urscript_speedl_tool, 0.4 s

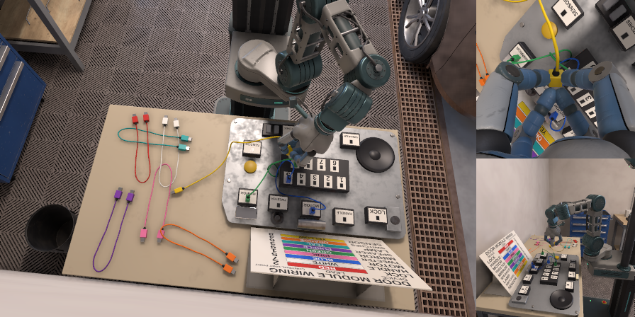R 166 862 374, -32 95 -3, 95 32 -2, 12, tips 0 -22 156, 22 0 156, 0 9 151, -9 0 151. Base. Camera 1074, 1 93 38, 100 -1 0

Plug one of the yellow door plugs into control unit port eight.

speedl(in_tool([0.015, 0.240, 0.033, 0.35, 0.24, -1.23]), a=5)
rq_move(255)
set_thumb([0.000, -0.008, 0.005])
set_index([0.013, 0.000, 0.011])
set_middle([0.000, 0.012, 0.009])
set_ring([-0.013, 0.000, 0.008])
set_base([0.000, 0.000, 0.000])
